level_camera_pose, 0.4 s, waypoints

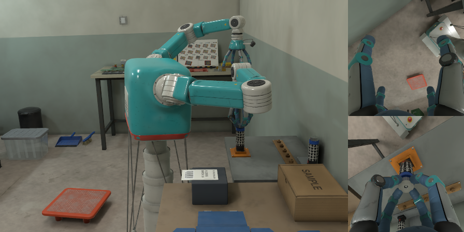R 254 455 1436, 0 100 -1, 98 0 22, 23, tips 0 -18 123, 18 0 123, 0 18 123, -18 0 122. L 323 288 1962, 0 100 0, 19 0 -98, 126, tips 0 73 123, 73 0 123, 0 -73 123, -73 0 123. Base. Camera 583, -1 28 96, 100 4 0
R564614609500600499598500522023t500500500i500500500m500500500r500500500 L581572740500600500519500402126t500500500i500500500m500500500r500500500 B500500500

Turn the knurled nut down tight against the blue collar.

R564614609500600499576500435008t500506497i490500496m500490495r508500497
